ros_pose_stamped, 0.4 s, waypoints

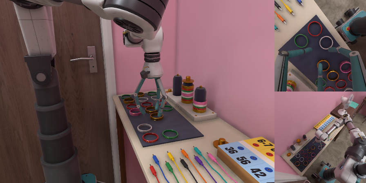R 410 -162 77, 1 0 -100, -34 94 -1, 62, tips 0 -38 199, 32 18 199, -32 18 200. Base. Camera 170 -869 416, 23 92 -32, 97 -25 -4
pose: {position: {x: 0.4098, y: -0.1622, z: 0.0765}, orientation: {x: -0.172, y: 0.985, z: -0.002, w: 0.002}}
gripper: {position: 0.0616}
thumb: {thumb_x: 0.0000, thumb_y: -0.0376, thumb_z: 0.1994}
index: {index_x: 0.0321, index_y: 0.0184, index_z: 0.1994}
middle: {middle_x: -0.0321, middle_y: 0.0184, middle_z: 0.1996}
base: {forward: 0.0000, left: 0.0000, turn_left: 0.000}

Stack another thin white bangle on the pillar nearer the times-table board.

pose: {position: {x: 0.3708, y: -0.1682, z: 0.0439}, orientation: {x: -0.180, y: 0.984, z: -0.001, w: -0.002}}
gripper: {position: 0.0622}
thumb: {thumb_x: 0.0000, thumb_y: -0.0381, thumb_z: 0.1999}
index: {index_x: 0.0324, index_y: 0.0185, index_z: 0.1994}
middle: {middle_x: -0.0325, middle_y: 0.0185, middle_z: 0.1997}
base: {forward: 0.0000, left: -0.0001, turn_left: 0.000}
